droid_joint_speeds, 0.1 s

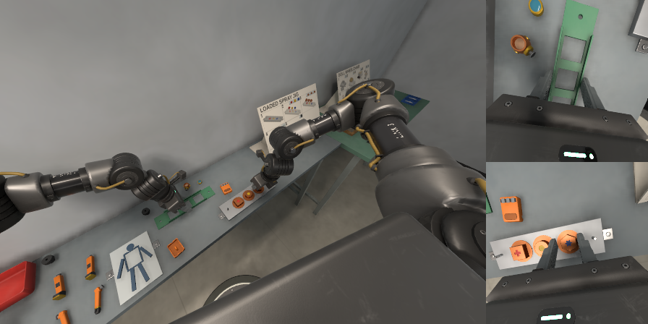R joints 91 40 -119 125 -55 -33 -31, 471 -235 46, 34 11 -93, 30 -95 0, 38. L joints 82 22 -105 99 -55 -11 -90, 507 76 17, 9 -29 -95, -96 -29 0, 54. Torso joints 736. Base. Camera 124 -29 630, 62 -24 -74, -36 -93 0

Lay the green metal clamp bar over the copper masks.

[0.25, -0.11, 0.21, -0.32, 0.04, 0.66, -0.75, 0.65, -0.03, 0.00, -0.01, 0.00, 0.02, -0.03, -0.01, 0.60, 0.037, 0.000, 0.000, 0.00]
